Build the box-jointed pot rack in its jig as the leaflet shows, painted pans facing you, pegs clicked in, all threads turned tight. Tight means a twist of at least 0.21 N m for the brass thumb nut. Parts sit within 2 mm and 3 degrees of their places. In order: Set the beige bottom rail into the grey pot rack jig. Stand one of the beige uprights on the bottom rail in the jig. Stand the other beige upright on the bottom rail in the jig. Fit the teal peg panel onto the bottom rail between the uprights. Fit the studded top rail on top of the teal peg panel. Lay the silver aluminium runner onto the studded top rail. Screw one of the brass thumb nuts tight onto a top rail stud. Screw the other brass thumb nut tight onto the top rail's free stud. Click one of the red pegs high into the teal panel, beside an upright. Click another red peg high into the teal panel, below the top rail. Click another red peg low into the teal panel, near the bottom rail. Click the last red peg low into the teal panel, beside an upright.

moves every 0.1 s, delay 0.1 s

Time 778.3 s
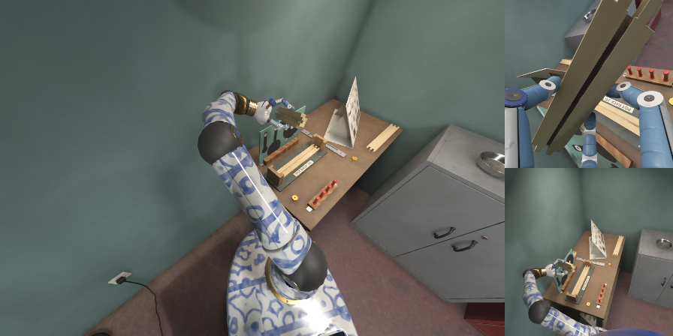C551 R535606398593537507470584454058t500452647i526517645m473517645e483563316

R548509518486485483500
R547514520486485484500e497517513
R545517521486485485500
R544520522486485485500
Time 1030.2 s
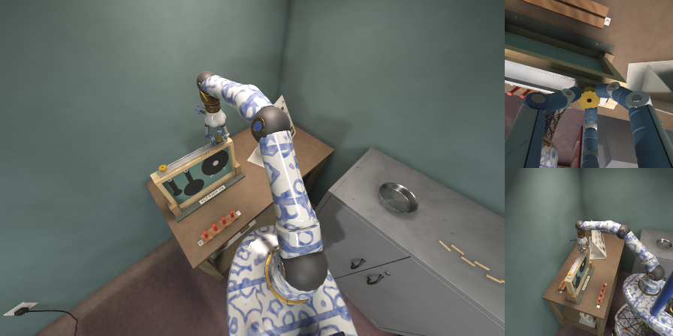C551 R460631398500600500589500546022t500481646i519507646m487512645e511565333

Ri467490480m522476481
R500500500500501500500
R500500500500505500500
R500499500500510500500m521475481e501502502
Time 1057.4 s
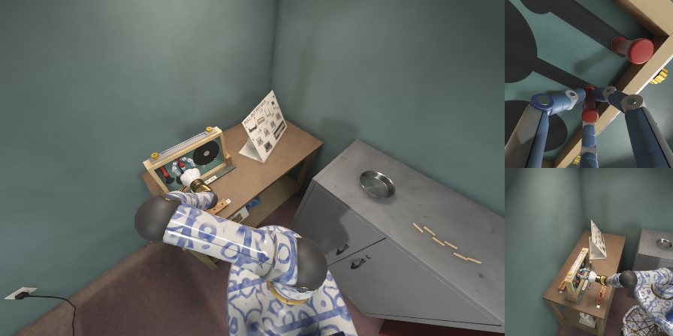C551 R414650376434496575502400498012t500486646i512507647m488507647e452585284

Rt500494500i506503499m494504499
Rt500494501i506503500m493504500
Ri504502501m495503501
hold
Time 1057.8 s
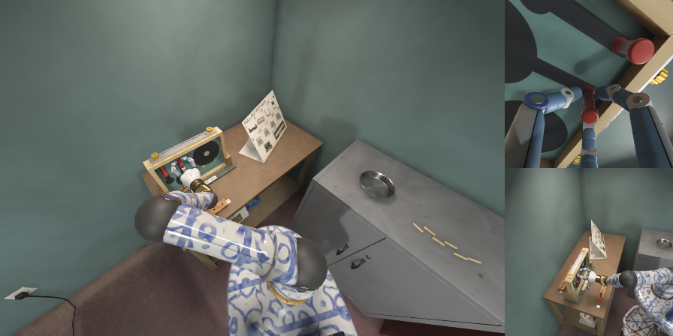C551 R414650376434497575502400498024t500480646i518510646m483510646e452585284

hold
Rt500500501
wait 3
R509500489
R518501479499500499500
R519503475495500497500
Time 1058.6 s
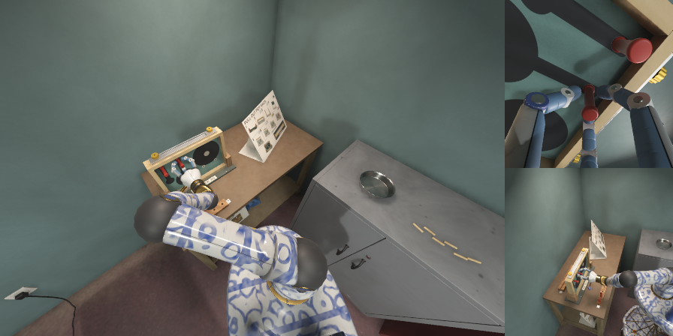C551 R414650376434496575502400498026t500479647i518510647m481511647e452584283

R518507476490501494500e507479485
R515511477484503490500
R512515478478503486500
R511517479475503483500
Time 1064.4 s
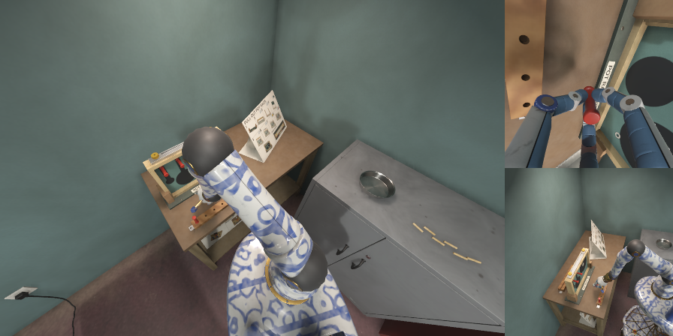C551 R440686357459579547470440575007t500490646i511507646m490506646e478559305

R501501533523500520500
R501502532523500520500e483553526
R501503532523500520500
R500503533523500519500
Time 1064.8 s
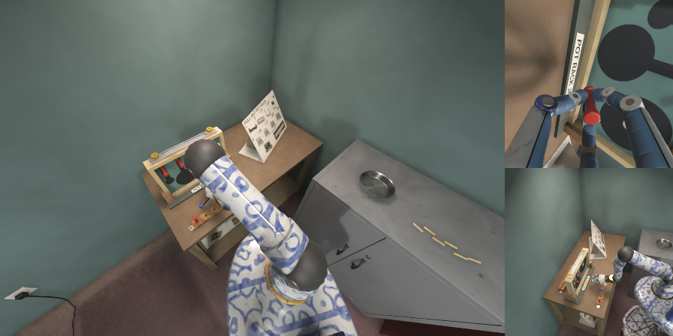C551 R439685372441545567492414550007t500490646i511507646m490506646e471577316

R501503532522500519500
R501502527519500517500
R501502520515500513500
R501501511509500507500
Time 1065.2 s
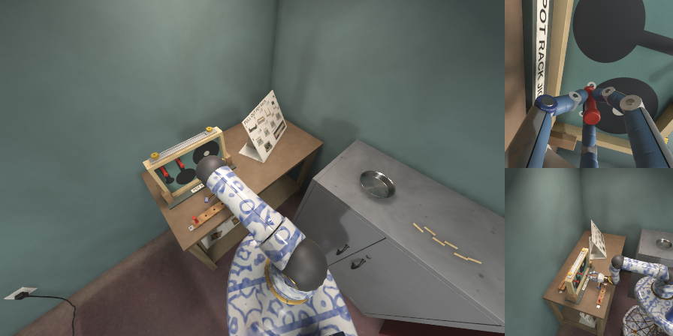C551 R439685385434505575517404521007t500490646i511507646m490506646e470602326

hold
R500500500
hold
R499500501
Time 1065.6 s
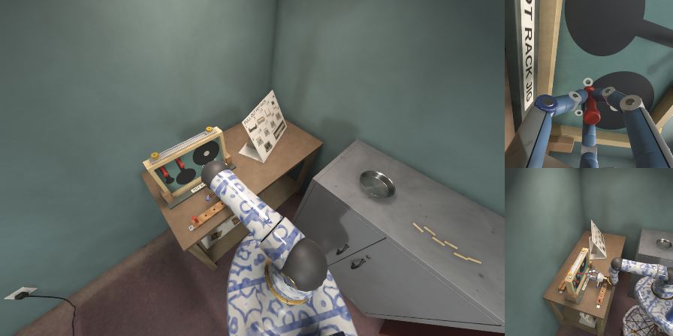C551 R439685388434495575523404513007t500490646i511507646m490506646e471608328

R494500507500500501500
R489500512
R489500512
R492500510
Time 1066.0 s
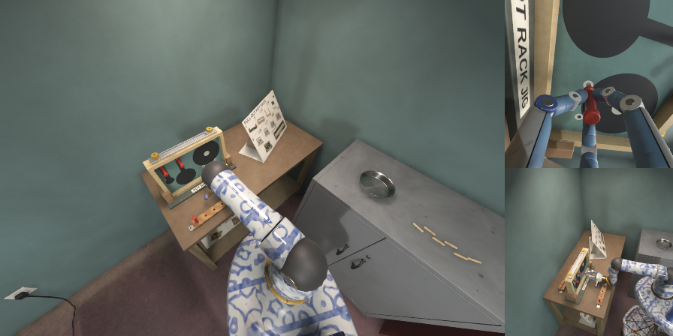C551 R437685391434494575524404513007t500490646i511507646m490506646e471609328

hold
R499500502500500500500
hold
hold
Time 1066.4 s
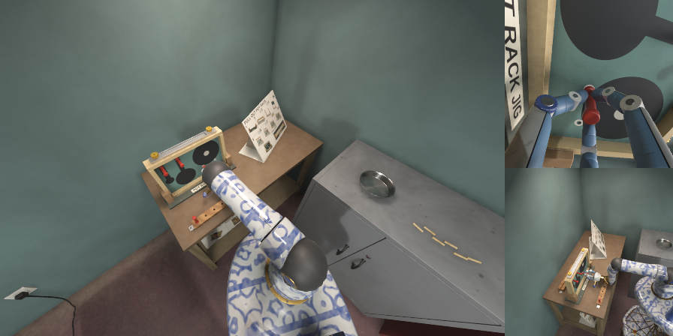C551 R435685393434494575524404513007t500490646i511507646m490506646e472609329

R497499503
R495499506499499499500
R493499508
R493499509499499499500
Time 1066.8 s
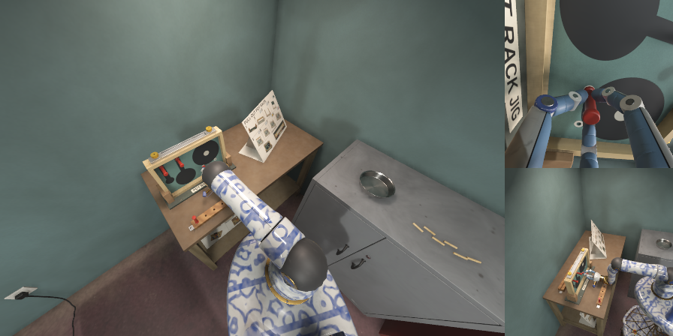C551 R434685394434495575523404514007t500490646i511507646m490506646e471609329

R495500507
R495500506
R498500502
R501500498
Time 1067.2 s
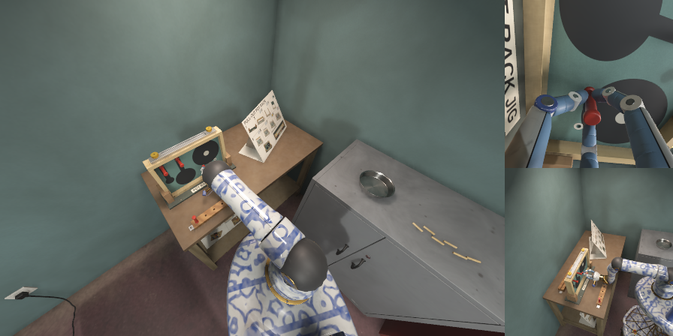C551 R433685395433496574522404515007t500490645i511507646m490506646e471609329

R502500498
hold
hold
hold
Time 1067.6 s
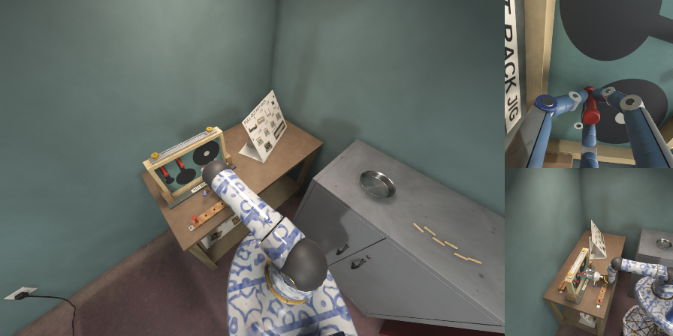C551 R434685394433496574522404515007t500490646i511507646m490506646e472608329

hold
R501500499
hold
hold
hold
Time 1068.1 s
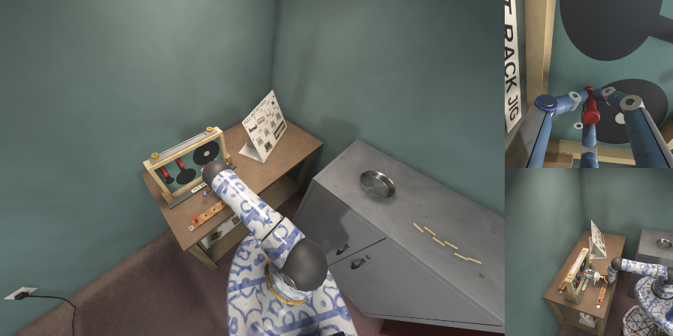C551 R434685394433496574522404515007t500490646i511507646m490506646e472608329

Rt500521487i473484480m526485480
Rt500510495i487492493m513493493
Rt500499500i499500500m500500501
Ri501500500m499500500
Rt500499499i501500499m499501499
Rt500499499i501501499m499501499
Rt500497499i502501499m497501499
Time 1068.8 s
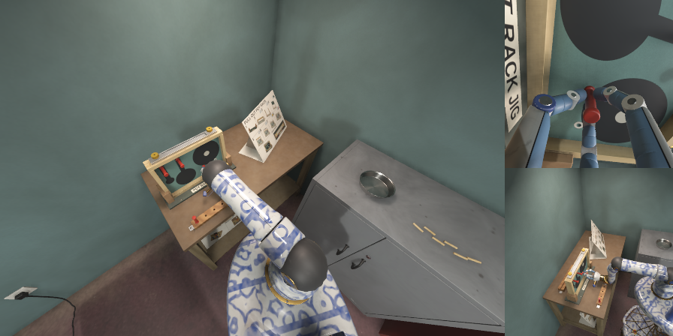C551 R434685394433496574522404515012t500487646i513508647m487508646e472608329

Rt500493501i506503500m494503500
Rt500493501i505502500m495503500
Ri503501500
hold
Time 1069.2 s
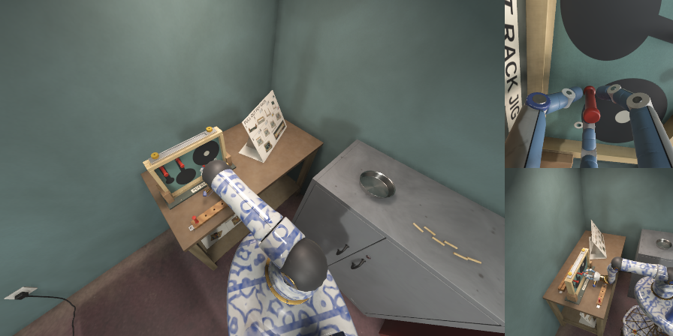C551 R434685394433496574522404515024t500481646i518510646m483510646e472608329

Rt500499500
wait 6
R508500490
R517500480499500499500e496497496
R517497473496500497500e495484493
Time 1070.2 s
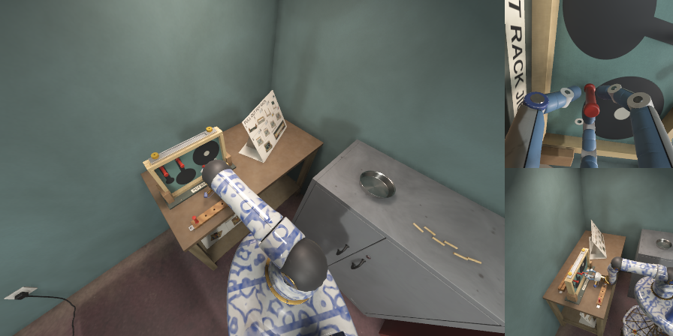C551 R437686391433497574522404515026t500479646i518510646m482511646e472608329

R512494469492500493500e495471490
R506489465486501487500
R500485462480501483500
R496484460478500481500
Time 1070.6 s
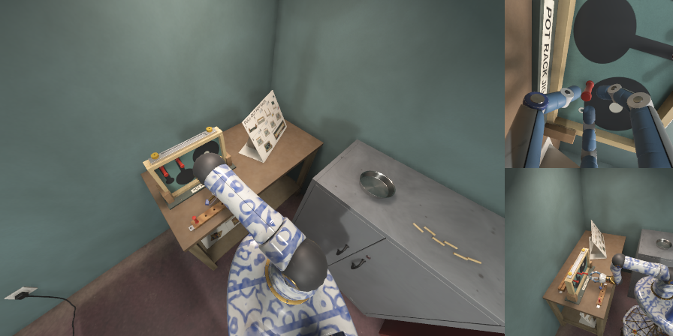C551 R441683377435519574508405531026t500479646i518510646m482511646e470595323

R495484460477500480500
R494484461477500480500
R493485462477500480500
R492487463477500479500
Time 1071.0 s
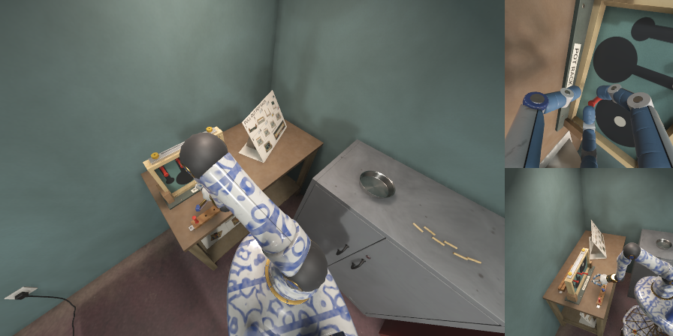C551 R440678362445554563485419557026t500479646i518510646m482511646e475563308

R490489463476500479500
R488494463476500480500
R488500464477500480500
R487507465477500480500
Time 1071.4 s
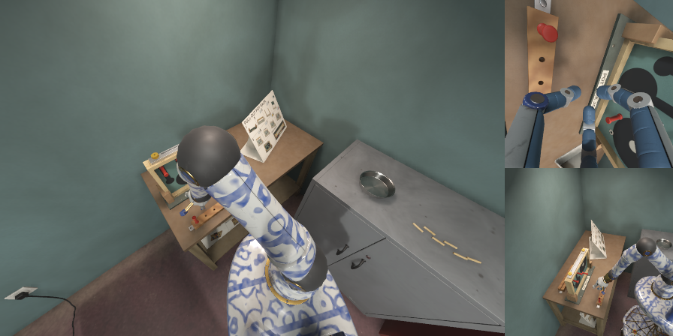C551 R435675343469589535464455582026t500479646i518510646m482511646e483549294

R487512466477500480500
R489513471480500483500e482520511
R491512478485500487500
R495507488491500493500
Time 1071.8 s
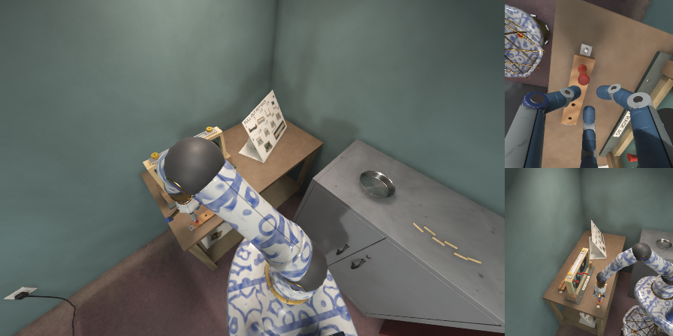C551 R432680330493599508457489590026t500479646i518510646m482511646e476554293

hold
hold
hold
R501510500
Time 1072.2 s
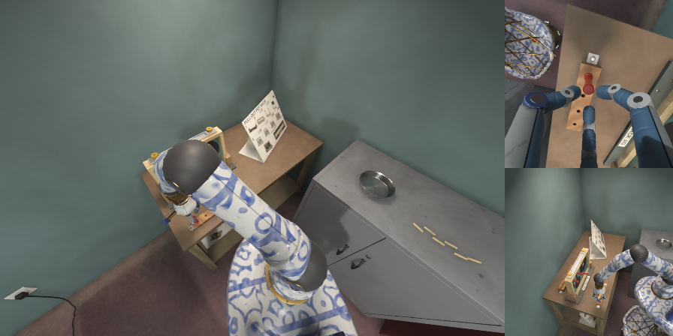C551 R431682326499600501457499590026t500479646i518510646m482511646e474557295

R501520500
R500524500
R500523500
R501519500500500500500
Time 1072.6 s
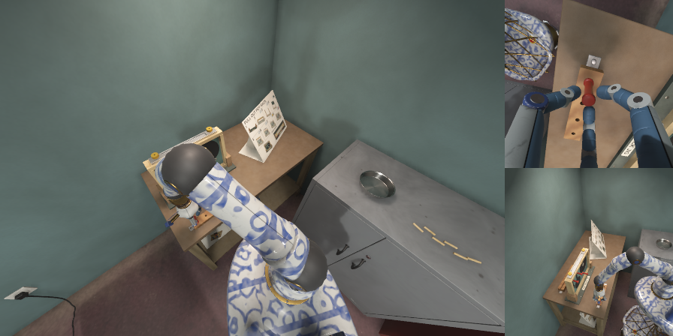C551 R431690326500600500457499590026t500479646i518510646m482511646e471561297

R501514500
R500508500
R500502500
hold
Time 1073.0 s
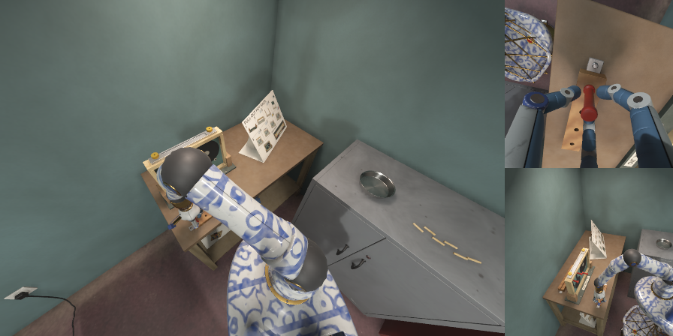C551 R431696326500600500457500590026t500479646i518510646m482511646e468565299

Rt500502500i498499500m501499500
Rt500505500i496498500m503498500
hold
Rt500505500i496498500m503498500
Rt500505500i496498500m503498500
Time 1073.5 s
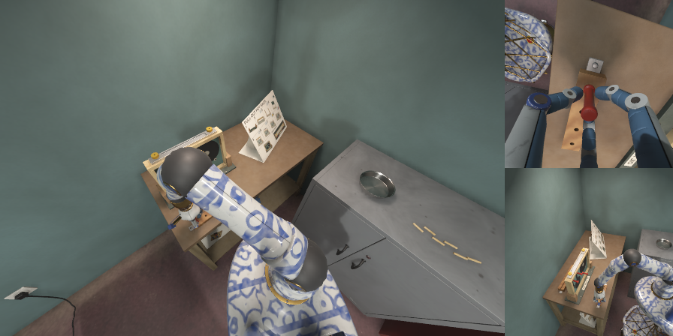C551 R431696326500600500457499590021t500482646i516509646m483510646e468565299

Rt500505500i496498500m503498500
Rt500505500i496497500m503498500
Rt500499500i501500500m504498501
Rm504498500
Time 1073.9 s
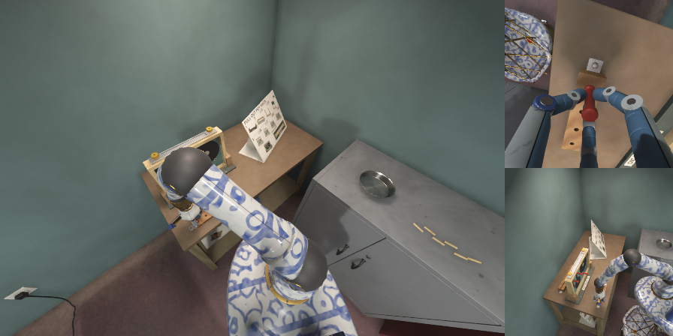C551 R431696326500600500457499590012t500488647i512508647m487507646e468565299

Rt500507497i492495496m506497497
Rt500517492i480488488m516491489
Rt500520489i475486483m520488484
R500499500i477486484m520488485
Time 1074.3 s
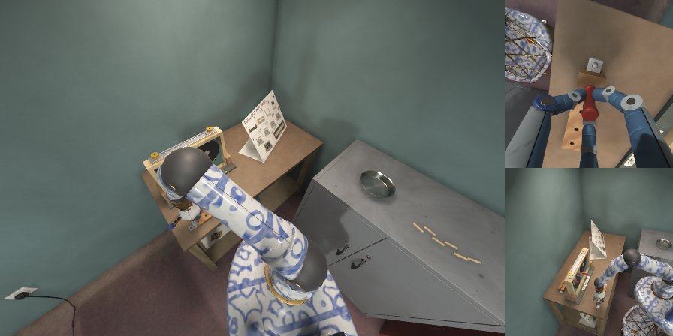C551 R431696326500600500457499590009t500489646i512507647m490506646e468565299

R500491500t500518490
R500483500
R501478500m519489486
R500477500
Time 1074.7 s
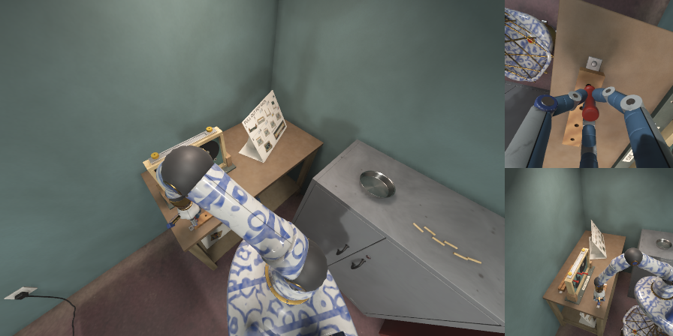C551 R431692326499600501457499590008t500490646i511507646m490506645e470563298

R500486500
R500496500
hold
hold
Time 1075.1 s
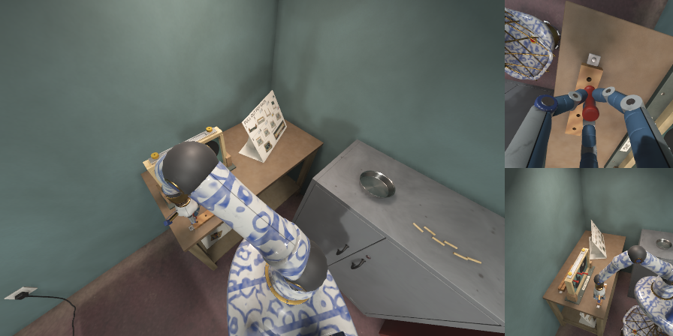C551 R431686326499600501457499590008t500490646i511507646m490506645e472559296

R507500513506500505500
R514500526512500511500
R519500535517500515500t500519489i475485482m521489485
R521501541520500517500t500521487i473483479m523487483
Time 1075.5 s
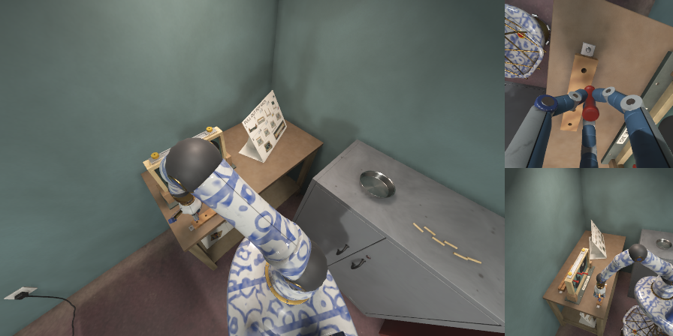C551 R434686332491599509457488590008t500490646i511507646m490506645e475556297

R522502543521499518500t500523485i470482476m526486480
R523502544521499518500t500524485i469481475m527485479
R523502544521500519500
R521502543521500519500
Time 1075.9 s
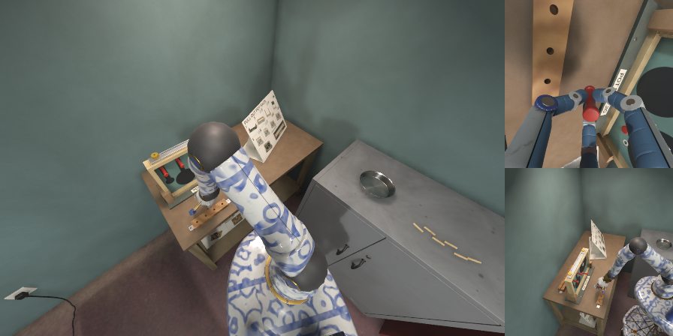C551 R442686352466586538465451580007t500490646i511507646m490506645e483556307

R520502543521499519500
R519502545521499519500e506542542
R516502546522500520500
R512502546523499520500
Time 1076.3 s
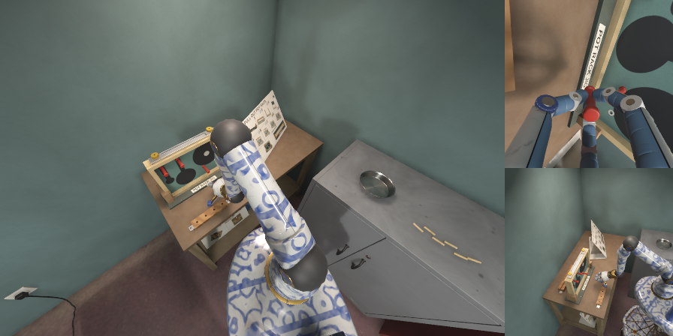C551 R450686369447562558480425563007t500490646i511508646m490506645e488568325

R510502547523499520500
R507502545521499520500
R505501538518499517500
R504501530515499513500
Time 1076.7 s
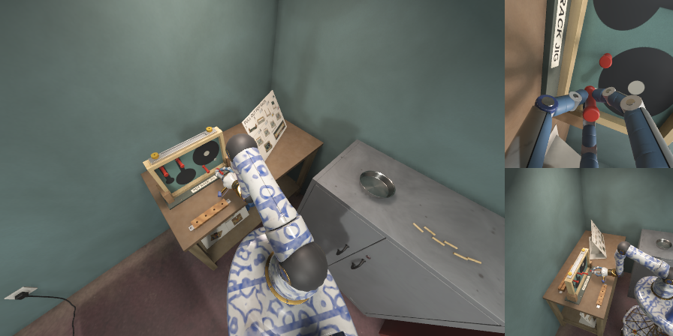C551 R454686392433518572508405531007t500490646i511508646m490506645e493593340

R502501516509500508500
R500501505
Rt499521486i471482477m524488482
Rt499517490i477485483m519491488
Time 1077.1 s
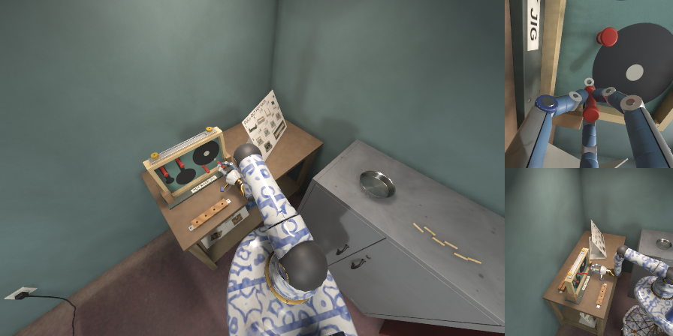C551 R455685400431499573520404517007t500490646i511508646m490506645e496605344

Rt499517490
Rt499517490
R498500503t499517490i476485483
R493500508
R491501510
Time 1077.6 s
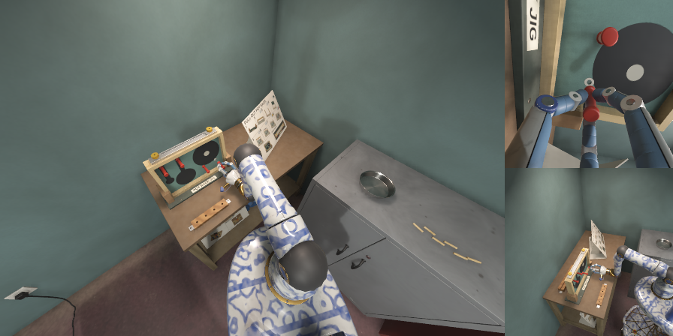C551 R455685401432499573520404517008t500490646i511508646m490507646e496605344

R492501508
R494500507
R495499506
R496500504
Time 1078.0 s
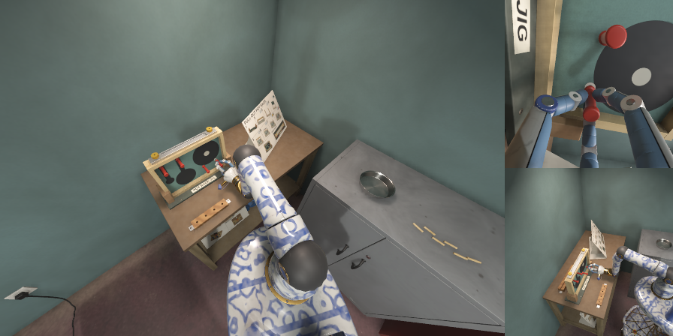C551 R452686404431499573520404517008t500490646i511508646m490507646e495606344

R498500502
Rt499519488i473484479m522489485
Rt499522487i471482477m525488483
Rt499524485i469481474m527486480
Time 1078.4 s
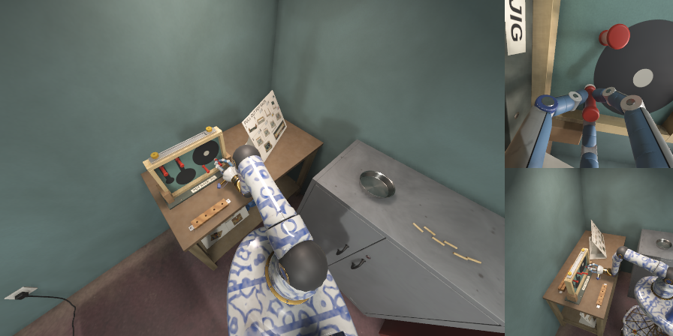C551 R450686406431499573520404517007t500490646i511508646m490507645e495606344

R498500502t499523485
R496500505499500499500t499523485
R494500507t499523485
R493499508
R493500507
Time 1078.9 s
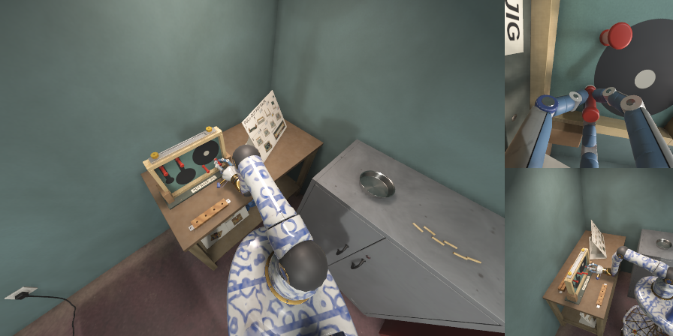C551 R449686407431500573519404518007t500491646i511508646m490507645e495606344

hold
R497500504i470481476m527484478
R501500499
R502500497
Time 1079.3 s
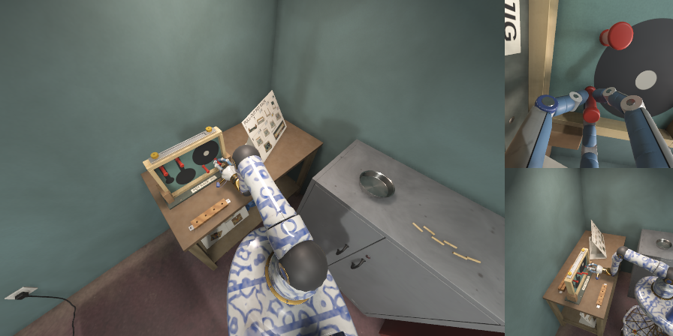C551 R449686408431500573519404518007t500491645i511508646m490507645e494606344

hold
Rt500521487i473482479m524485481
Rt500517491i478486485m519489487
Rt500518489i476485483m521488485
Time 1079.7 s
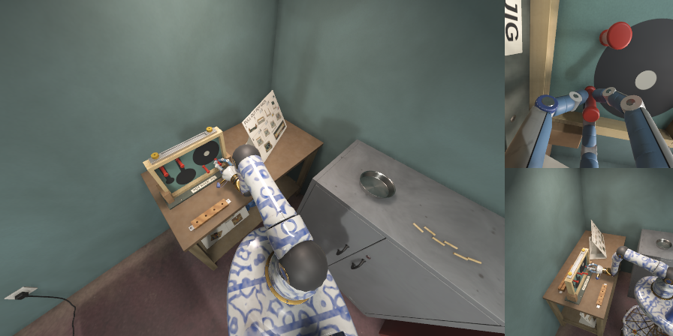C551 R450685407432500573519404518007t500491646i511508646m490506645e495605344

Rt500510495i487492493m511494494
Rt500500499i499500500m501500500
Rt500499500i501500500m499500500
Rt500499499i501500499m499500499
Rt500499499i501500499m499500499
Rt500498499i502501499m499501499
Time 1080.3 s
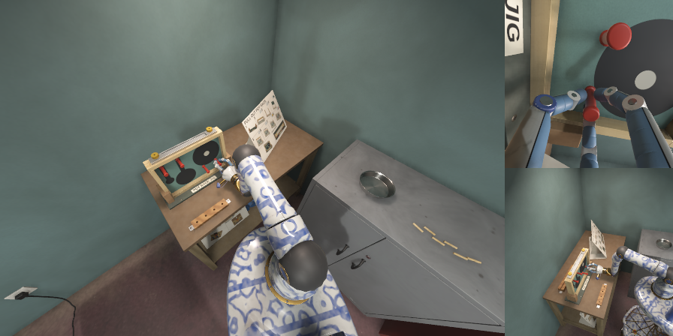C551 R450686407431500573519404518012t500488646i513509647m488508646e495605344

Rt500492500i506502499m494503500
Rt500492501i506502500m494503501
Ri504501501m496502501
Ri501500501
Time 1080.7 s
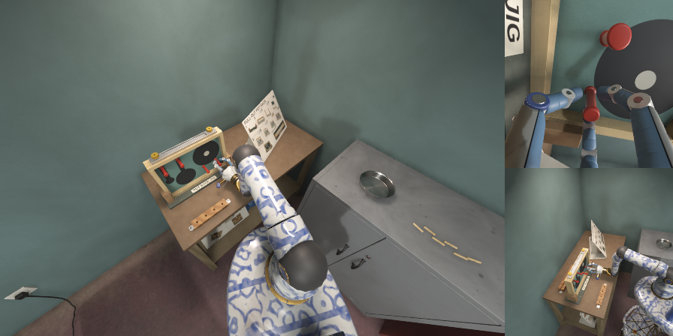C551 R450686407431500573519404518025t500481646i518511646m482510646e495605344

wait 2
R509500491e499497499
R517499482t500497500i502501500m497501500
R520497479t500491500i507504500m493504500
R521494478t500486500i512506500m488507500
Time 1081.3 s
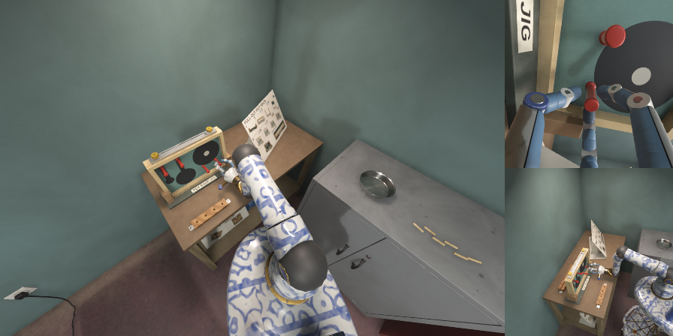C551 R453685403432500573519404518027t500479646i518511647m481511646e495604344

R522488477t500483500i515508500m485508500
R522483478t500484500i515508500m485509500
R519482480m490506500
R515485484
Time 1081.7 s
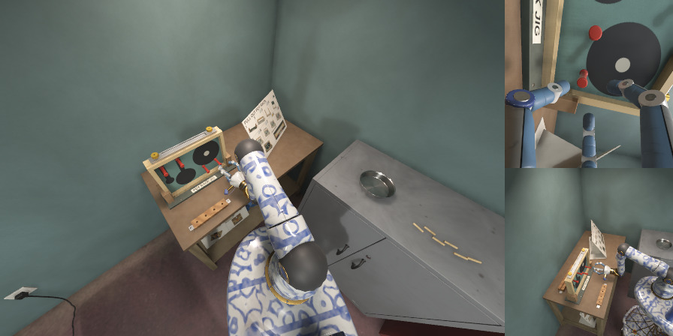C551 R463680393432501573519404519062t500460647i533519647m466519646e497599344

R508491491
hold
R500500500
hold
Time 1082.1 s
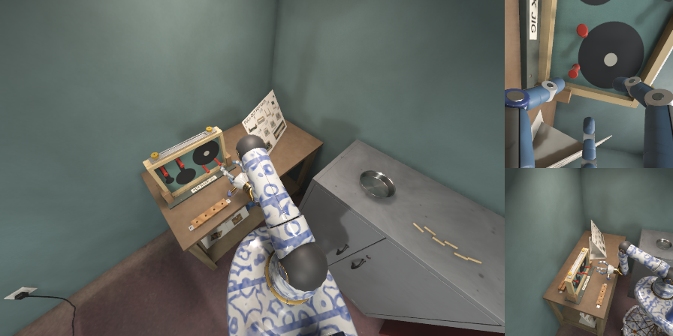C551 R467676388432500573519404518073t500455646i538522647m461522646e499595344

hold
hold
hold
hold
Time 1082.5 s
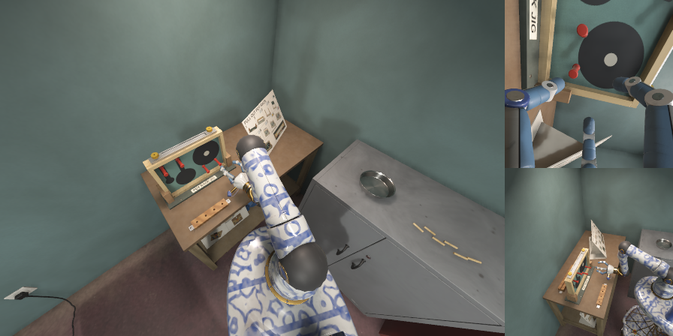C551 R467676388432500573519404518073t500455646i539522647m461522646e499595344

hold
hold
hold
hold
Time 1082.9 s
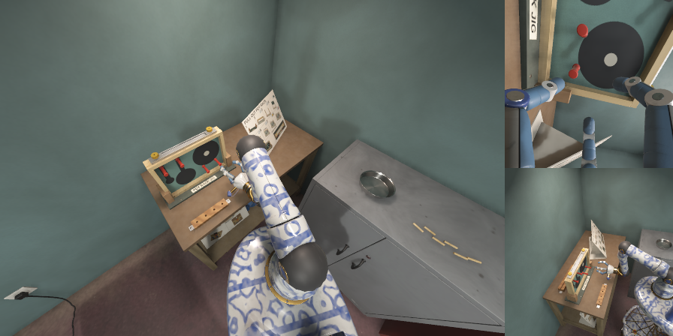C551 R467676388432500573519404518073t500455646i539522647m461522646e499595344

done
